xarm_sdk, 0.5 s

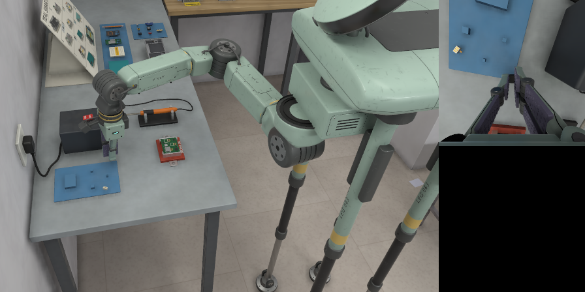R 691 -228 46, 9 -6 -99, 22 -97 8, 8. Base. Camera 661 719 921, -23 -70 -67, -97 25 6
arm.set_servo_cartesian([690.8, -228.1, 46.3, 175.3, -4.5, 13.0])
arm.set_gripper_position(56)
base.move(0.0, 0.0, 0.0)

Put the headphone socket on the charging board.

arm.set_servo_cartesian([626.3, -250.3, 76.6, 154.0, -6.6, 43.7])
arm.set_gripper_position(1)
